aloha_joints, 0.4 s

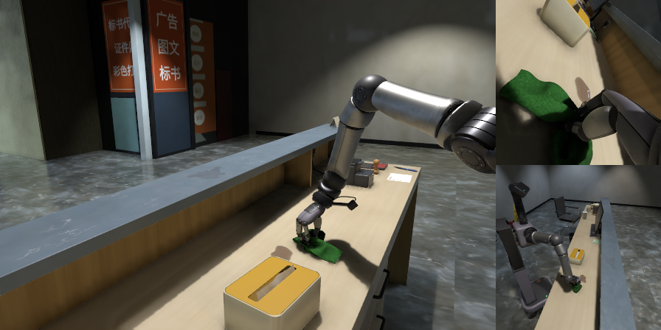R joints 141 60 -53 91 72 -46 -149, 263 -518 17, 0 0 -100, 98 22 0, 3, tips 15 27 105, 18 43 106, 1 42 105, -11 38 102. Torso joints 760. Camera 656 336 481, -23 -94 -24, -97 24 -1
[2.455, 1.050, -0.932, 1.591, 1.259, -0.797, -2.592, 0.03, 0.015, 0.027, 0.105, 0.018, 0.043, 0.106, 0.001, 0.042, 0.105, -0.011, 0.038, 0.102, 0.760]

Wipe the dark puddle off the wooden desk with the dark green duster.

[2.423, 1.054, -0.866, 1.555, 1.235, -0.769, -2.544, 0.00, 0.017, 0.061, 0.088, 0.015, 0.021, 0.095, 0.004, 0.032, 0.100, -0.011, 0.038, 0.102, 0.759]
